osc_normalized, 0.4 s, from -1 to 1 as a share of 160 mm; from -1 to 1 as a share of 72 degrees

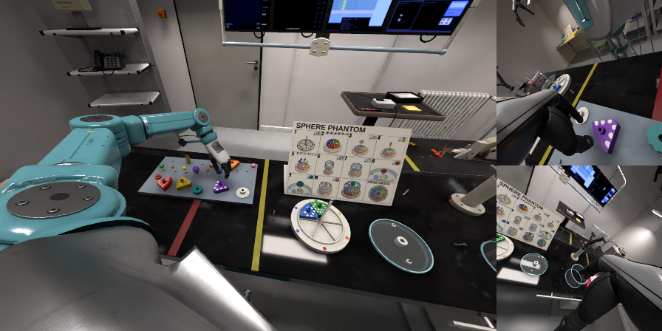R 341 -356 427, 0 0 -100, 100 0 0, 96, tips 15 -12 123, 21 106 124, 4 106 125. L 396 438 93, 1 0 -100, -3 100 0, 16, tips 15 -25 124, 15 -69 125, 6 -43 74. Base. Head 39 42. Camera 94 53 565, 58 47 -67, 63 -77 0

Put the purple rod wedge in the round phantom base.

[0.000, 0.000, 0.000, 0.000, 0.000, 0.000, -1.00, 0.000, 0.000, 0.000, 0.000, 0.000, 0.000, 0.000, 0.000, 0.000, -0.058, 0.005, -0.086, -0.005, 0.005, 0.000, 0.68, 0.000, 0.000, 0.000, 0.000, 0.000, 0.000, 0.000, 0.000, 0.000, 0.000, 0.000, 0.000, 0.000, 0.000]
